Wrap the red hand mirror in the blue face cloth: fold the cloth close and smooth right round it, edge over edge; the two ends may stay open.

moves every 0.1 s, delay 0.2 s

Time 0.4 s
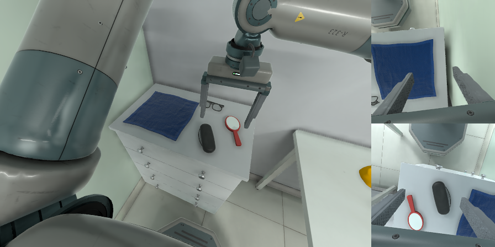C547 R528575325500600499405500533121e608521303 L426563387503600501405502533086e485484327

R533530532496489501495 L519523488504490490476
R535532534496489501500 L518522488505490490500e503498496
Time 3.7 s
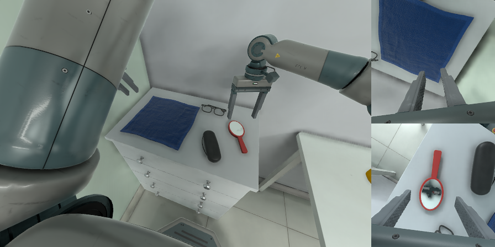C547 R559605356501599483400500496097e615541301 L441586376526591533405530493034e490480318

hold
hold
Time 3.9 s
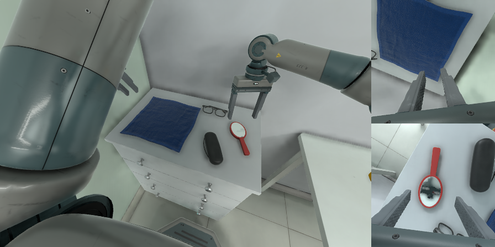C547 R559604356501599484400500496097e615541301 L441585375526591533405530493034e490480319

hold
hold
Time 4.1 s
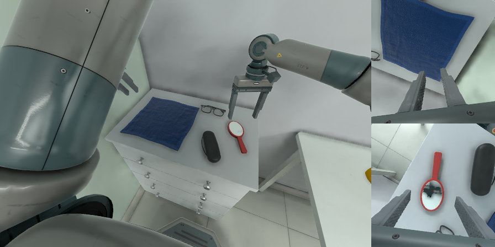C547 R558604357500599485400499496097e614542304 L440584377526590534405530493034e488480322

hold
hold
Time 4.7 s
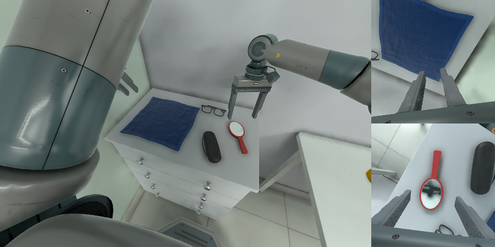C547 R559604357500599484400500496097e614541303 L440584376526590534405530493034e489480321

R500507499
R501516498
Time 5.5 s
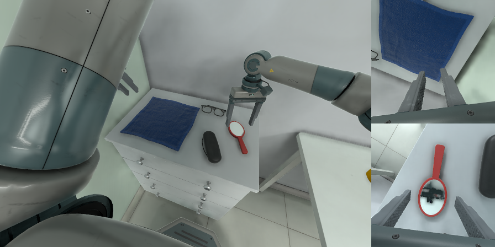C547 R559618357500599484400500496097e615549303 L441584376526591533405530493034e489480321

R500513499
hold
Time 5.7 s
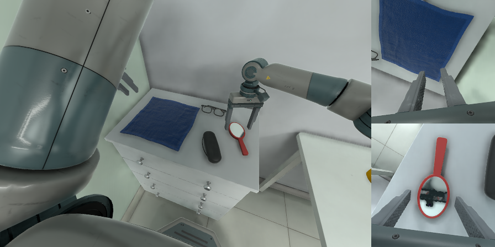C547 R559623357500599484400499496097e615552303 L440584376526591533405530493034e489480321

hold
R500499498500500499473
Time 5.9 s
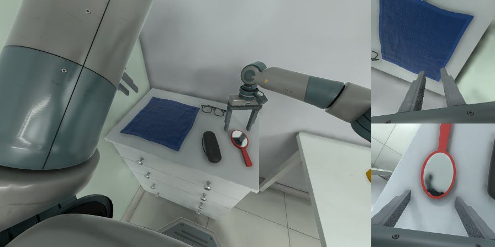C547 R559625357500599484400500496097e615554303 L440584376526591534405530493034e489480321

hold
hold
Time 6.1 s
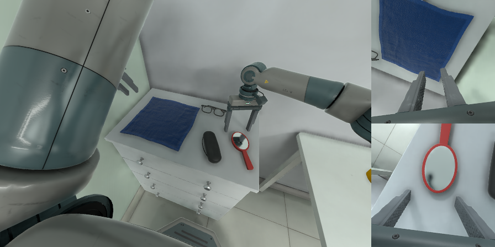C547 R559626357500599484400500496097e615554303 L441584376526591534405530493034e489480321

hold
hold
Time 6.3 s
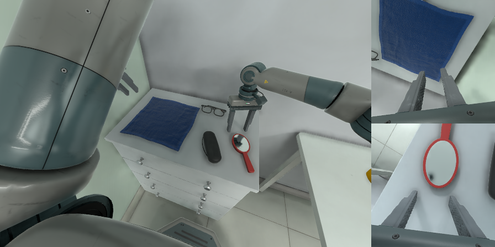C547 R559626357501599484400500496070e615554303 L441584376526591534405530493034e489480321

hold
R500490499500500500516
R499481497500500500528
R499473486500501500500
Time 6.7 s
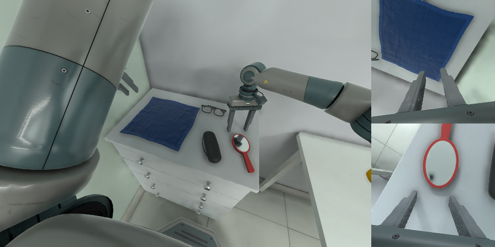C547 R559626356501599484400500496070e615554303 L441584376526591534405530493034e489480321

R499472471500502500500
R500477457500503500500
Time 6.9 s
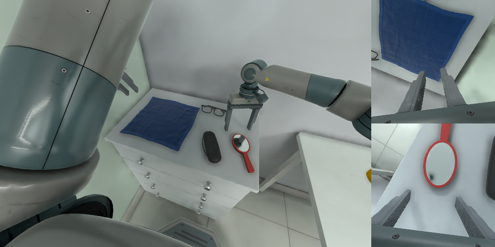C547 R559622356501599484400500496098e615553303 L440584376526591533405530493034e489480321

R500484451
R500491456500502501500e523496482
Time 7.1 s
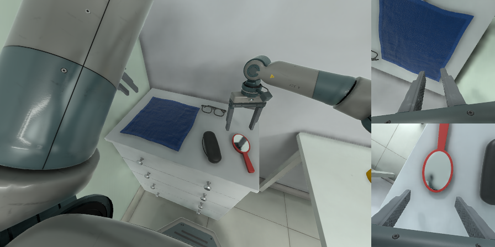C547 R559618351501599484400501497098e617550302 L441584376526591533405530493034e489480321

R500495466e516496487 Le501502502
R500498480
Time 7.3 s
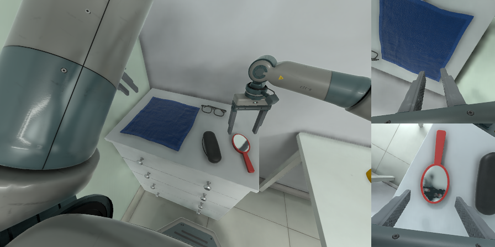C547 R559615343501599485400501498098e622549298 L440584376526591534405530493034e489480321

R500499490499501500500
R499499497
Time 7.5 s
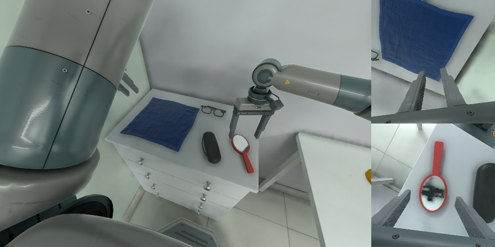C547 R559615338500599485400500499098e625548296 L440585376526591534405530493034e488481321

hold
hold
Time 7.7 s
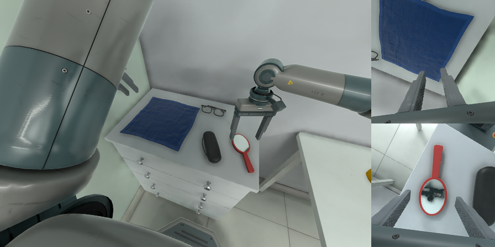C547 R559614336500599485400500499098e626547295 L441584376526591533405530493034e489480321

hold
R500506499500498500500
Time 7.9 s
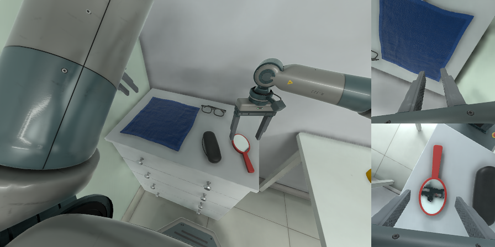C547 R559615337500599484400500500098e626547295 L441584376526591534405530493034e489480321

R500513498500497500500
R500522498500497500500
R499525498500497500500
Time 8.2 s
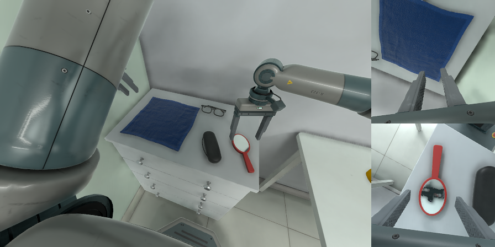C547 R559615337500599484400500499098e626548295 L441584376526591534405530493034e489480321

R499523499
R500518499
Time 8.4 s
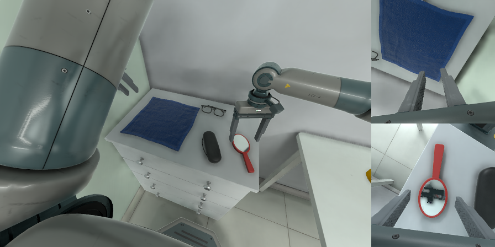C547 R559618336500599484400500497098e626550295 L441584376526591534405530493034e489480321

R500511499
hold
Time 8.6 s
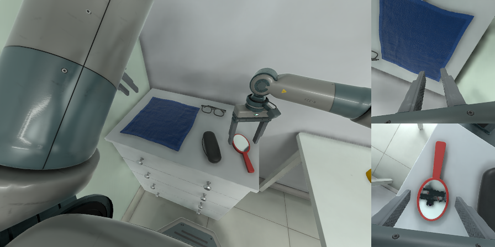C547 R559623336501599484400500496098e626552295 L441584376526591534405530493034e489480321

hold
R500499499500500500468
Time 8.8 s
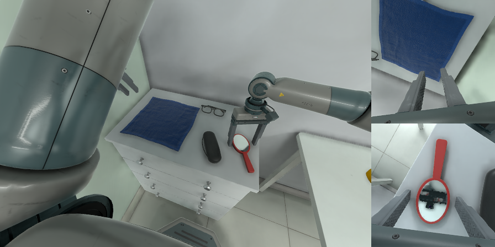C547 R559625336501599484400500495098e626554295 L441584376526591534405530493034e489480321

hold
R500499499
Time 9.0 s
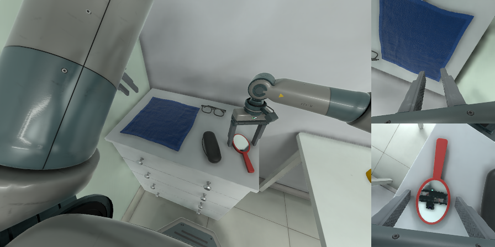C547 R559626336501599484400500496098e626554295 L441584376526591534405530493034e489480321

hold
hold
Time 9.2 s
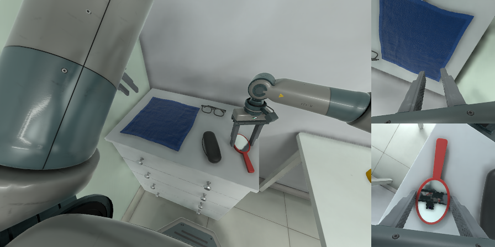C547 R559626336501599484400500495073e626554295 L441584376526591534405530493034e489480321

hold
R499489499 L499501496501506502500
R498477499 L498504494501512503500
R494461502501504500500 L497506491501517505500
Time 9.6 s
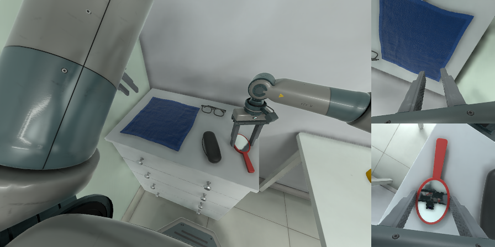C547 R559625336501599484400500495073e626554295 L440585376526591533405530494034e489480321

R489454504500508500500 L497507490501520506500
R481461508500514500500 L497507490502521506500
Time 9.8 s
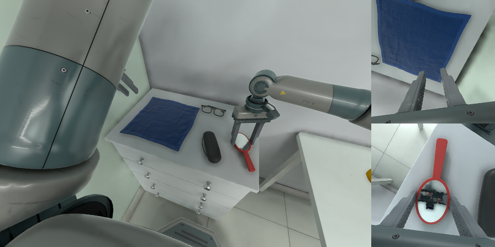C547 R559622336501599484400500496073e625553295 L440585375527591532404528501034e488480321

R474475511500519500500 L497508490502522506500e494502505
R470488513500523500500 L497508490501521506500e494501505
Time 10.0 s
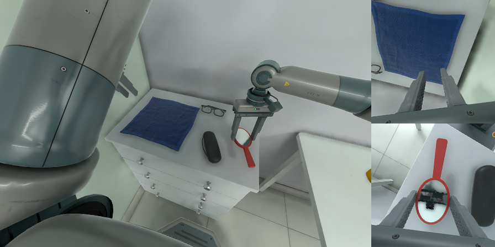C547 R557614337500599484400500501073e625549296 L440587374527592530404524513034e487481322

R467495514500524500500 L497508490501521506500
R468498513500524500500 L497507490501521506500
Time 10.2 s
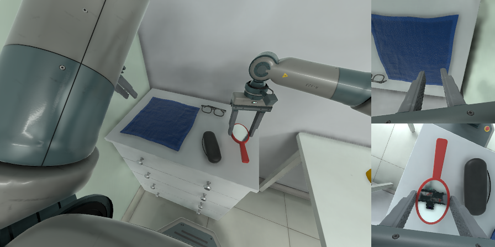C547 R553610339498599484401500513073e622546298 L439588372527592527405521525034e486481323

R468499513500524500500e479497514 L497508489502522506500
R468499513500524500500 L497508489502522507500
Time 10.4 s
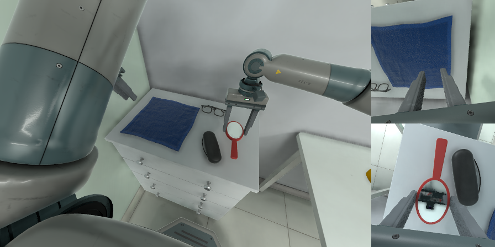C547 R547609342496599485404500527073e619545300 L439590371527593524409517537034e485481323

R467499514501524500500 L497508489502522507500
R467499514501524500500 L497507490502521507500
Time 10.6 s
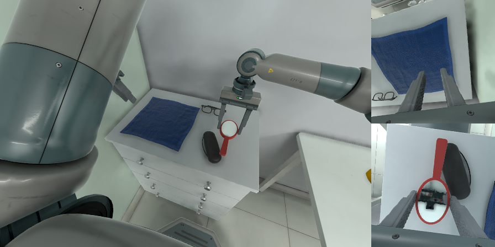C547 R542610344494599485408501540073e615545303 L438591369527594522414514549034e485481324

R468499513501524501500 L497507490501521506500
R468499513500524501500 L498507490501521506500e499502502
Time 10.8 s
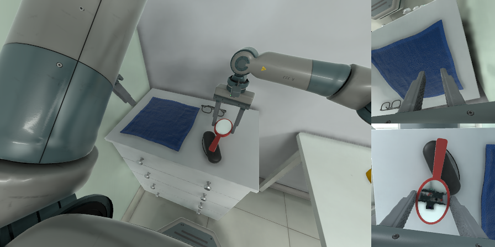C547 R535610347492599487417501556073e609544306 L438593367525595519422508562034e485481324

R468499513500524501500 L498508489501521506500
R468499514500524500500 L498507490502521506500
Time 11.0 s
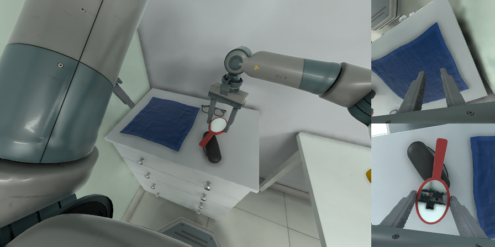C547 R531609349490599488423500564073e607544307 L438594366525595517428506569034e485482325

R468499514501524500500 L497507489502521506500
R468499514501525500500 L497507490502522506500
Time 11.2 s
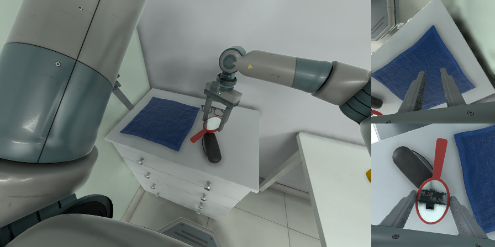C547 R524609352488599489436501577073e601544310 L437596364523596515439502579034e485481325

R468499513501525500500 L497507489502522507500
R468498513501524500500 L498508490501521507500
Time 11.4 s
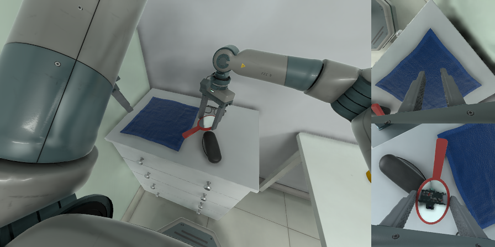C547 R520609354487599491445501583073e599543311 L437597363522597513447500585034e485482325

R468498513501524500500 L498507489501521507500e504502499
R468499513501524501500 L498507490501521506500
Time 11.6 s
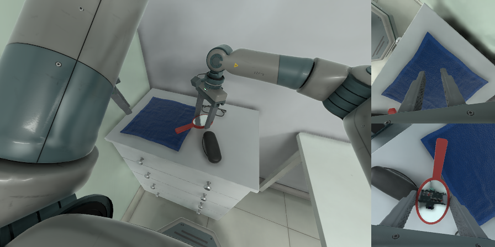C547 R514610356486599493458501591073e595543313 L436598361520597512459497591034e485482325

R467500514500524501500 L498507489502522506500
R467501514500524501500 L497507489502521506500
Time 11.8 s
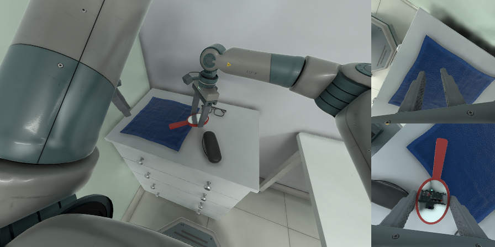C547 R507609359485599496474500597073e588542315 L436600359516598510474495596034e486482324

R466502515500524500500 L498508489502521507500
R464504515501524500500 L498507490502521507500
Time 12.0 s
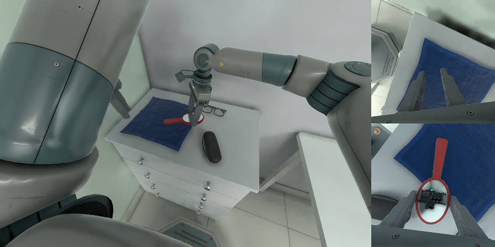C547 R503610361484599497485500599073e586542316 L435601358515598509483494598034e486482324

R463506516501524500500 L498507490502522507500
R461509516501524500500 L497507489501522506500
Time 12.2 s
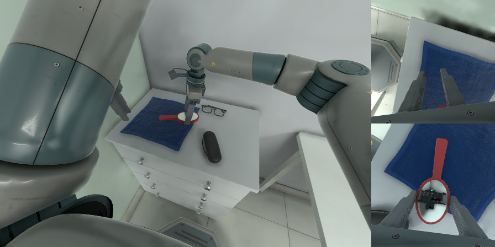C547 R497610364484599499499501600073e581542317 L435602357512599509496492600034e487482324

R461510517501523501500 L498507490501521506500e501500499
R464510514501520501500 L498507491501519506500e501500499
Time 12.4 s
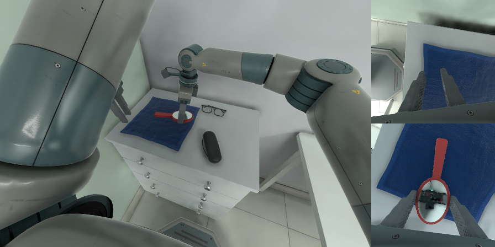C547 R491611367485599502513500599073e574542319 L434604355509599508509491599034e488482323

R472508512501515500500 L499505492501516505500e501500499
R483505507501509500500 L499503493501511503500e502501500
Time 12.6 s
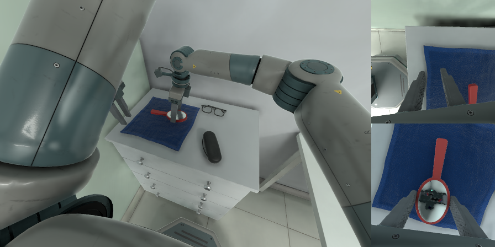C547 R484614370485599504527501596073e567543320 L434605354507599508522491597034e489482323

hold
hold
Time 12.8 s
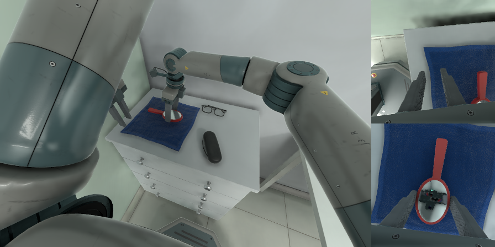C547 R480615372485599505535500594073e561544320 L434606352505600508531491595034e489482322

hold
R501498498
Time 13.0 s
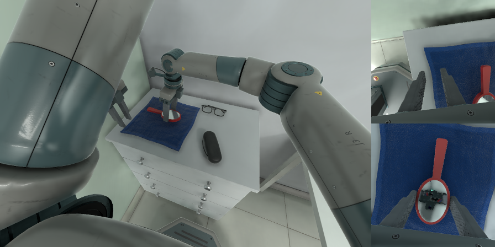C547 R478616373486599506537500593073e558544320 L434607352504600508534491594034e489481322

hold
R501501498
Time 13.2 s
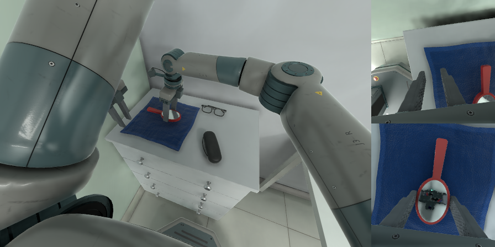C547 R478616373485599506537500593073e558544320 L434607352504600508534491594034e489481322

R502507499 L501499499
R502514499
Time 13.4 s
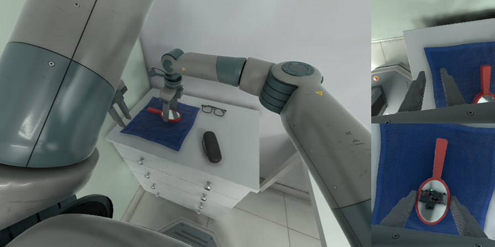C547 R478616373485599506537500593073e558544320 L434607352504600508534491594034e489481322

R502519499
R502519499
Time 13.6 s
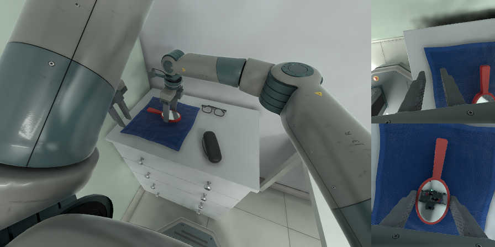C547 R479618373485599506537500593073e558545321 L434607352504600508534491594034e489481322

R501516499
R501510499
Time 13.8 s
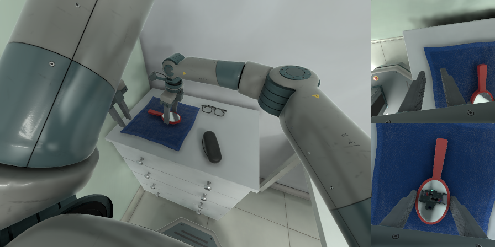C547 R479621373485599506537500593073e558546321 L434607352504600508534491594034e489481322

hold
R500501499500500500518
